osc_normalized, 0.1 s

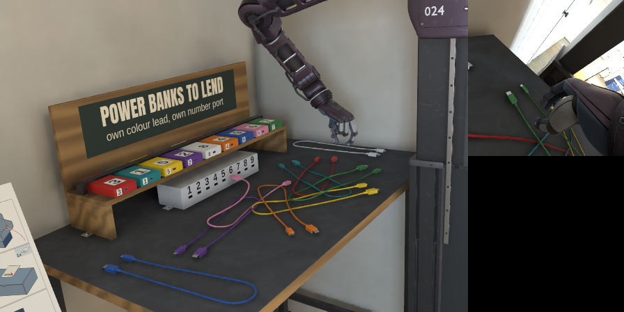R -131 -341 937, 0 0 -100, 1 100 0, 22, tips 13 22 104, 20 57 105, 5 56 106, -8 33 55, -18 33 50. Base. Camera 1119 243 1322, -76 -59 -29, -59 80 -9

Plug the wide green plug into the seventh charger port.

[-0.053, 0.039, -0.033, -0.006, -0.004, -0.104, 0.46, 0.000, 0.000, 0.000, 0.000, 0.000, 0.000, 0.000, 0.000, 0.000, 0.000, 0.000, 0.000, 0.000, 0.000, 0.000, 0.000, 0.000, 0.000]
